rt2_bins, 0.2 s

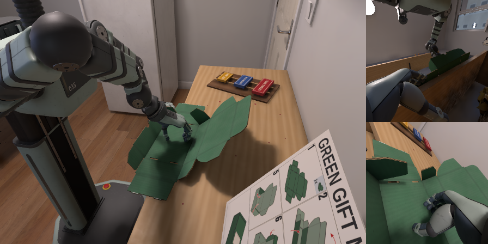R 443 -14 895, -1 2 -100, 93 37 0, 44, tips 12 11 104, 18 67 105, 4 68 105, -10 68 102. L 367 192 806, 65 -74 -19, 3 27 -96, 81, tips 13 10 103, 18 -89 104, 3 -89 105, -11 -90 102. Base. Camera 611 -583 1399, -19 78 -60, 98 22 -4

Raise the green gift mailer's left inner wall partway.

0 128 128 128 128 128 128 124 128 128 128 128 128 128 128 128 128 128 128 128 138 120 130 130 128 127 0 128 128 128 128 128 128 128 128 128 128 128 128 128 128 128
